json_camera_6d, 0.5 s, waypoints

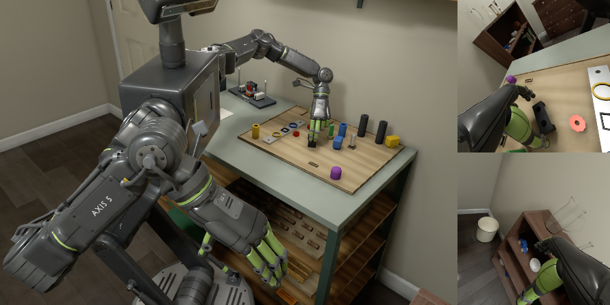R 18 163 557, 1 84 55, 96 14 -24, 96, tips 15 -12 123, 21 106 124, 4 106 125, -13 107 122, -28 104 102. L 341 -82 1467, 0 83 55, 18 -54 82, 86, tips 15 4 124, 24 -97 125, 7 -97 125, -10 -40 66, -21 -39 59. Base. Camera 801, -1 -84 -55
{"right": {"position": [0.018, 0.163, 0.557], "rotation": [0.274, -0.532, 0.802, 0.962, 0.141, -0.235], "gripper": 0.096, "thumb": [0.015, -0.012, 0.123], "index": [0.021, 0.106, 0.124], "middle": [0.004, 0.106, 0.125], "ring": [-0.013, 0.107, 0.122], "little": [-0.028, 0.104, 0.102]}, "left": {"position": [0.341, -0.082, 1.467], "rotation": [-0.984, -0.096, 0.148, 0.176, -0.543, 0.821], "gripper": 0.086, "thumb": [0.015, 0.004, 0.124], "index": [0.024, -0.097, 0.125], "middle": [0.007, -0.097, 0.125], "ring": [-0.010, -0.040, 0.066], "little": [-0.021, -0.039, 0.059]}, "base": [0.000, 0.000, 0.000]}

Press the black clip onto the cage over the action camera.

{"right": {"position": [0.018, 0.163, 0.557], "rotation": [0.274, -0.532, 0.801, 0.962, 0.140, -0.236], "gripper": 0.096, "thumb": [0.015, -0.012, 0.123], "index": [0.021, 0.106, 0.124], "middle": [0.004, 0.106, 0.125], "ring": [-0.013, 0.107, 0.122], "little": [-0.028, 0.104, 0.102]}, "left": {"position": [0.340, -0.061, 1.480], "rotation": [-0.983, -0.096, 0.158, 0.185, -0.538, 0.822], "gripper": 0.084, "thumb": [0.015, 0.001, 0.125], "index": [0.024, -0.094, 0.125], "middle": [0.007, -0.094, 0.125], "ring": [-0.010, -0.041, 0.066], "little": [-0.021, -0.039, 0.059]}, "base": [0.000, 0.000, 0.000]}
